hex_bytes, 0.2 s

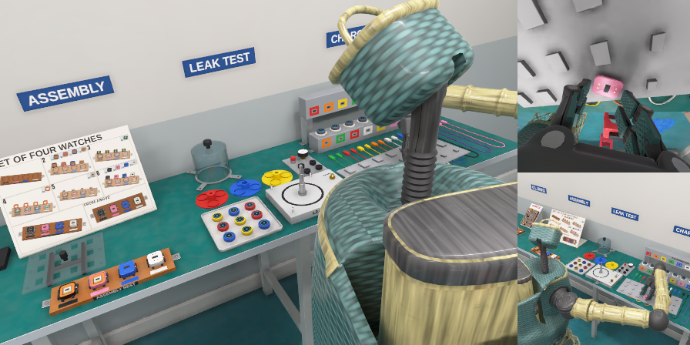R 483 638 1133, 1 92 -38, 100 -1 -1, 53. Base. Camera 1459, -5 49 87, 99 11 0

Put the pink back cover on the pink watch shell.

80C7FE821800800800879800800800
